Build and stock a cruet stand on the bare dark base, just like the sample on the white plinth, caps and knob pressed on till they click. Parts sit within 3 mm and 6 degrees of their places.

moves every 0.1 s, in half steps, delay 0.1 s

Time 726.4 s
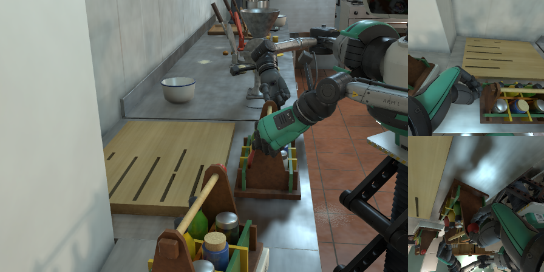C520 R544593555487506401536593501020t515529624i524563625m506563625r490543556l478542551e603567660 L535593485503578562598485515000t515458624i524449625m506450625r490459561l479460555e630559412

R503500500504500521500
R500500500503500520500
R500500500501500516500
hold
hold
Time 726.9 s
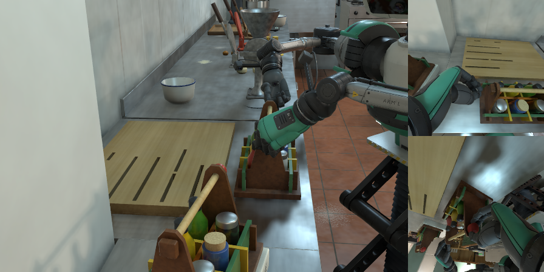C520 R544593555486506401522598503020t515529624i524563625m506563625r490543556l478542551e606567660 L535593485503578562598485515000t515458624i524449625m506450625r490459561l479460555e630559412

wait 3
Rt501511497i499495498m500494498 L499500482t500499499i499500500m500500499
Rt500499500i500499500m500499500 L498496463t500507500i500493501m501492500r500500502l500500502
Ri500501500m500501500 L503480444t500516500i500485500m500487500r500501505l500501504
R500498503t500499500i500502500m500502500 L511462440t500518500i500484500m500483501
R504498521t500499500i500503500m500503500 L520444445i500488500
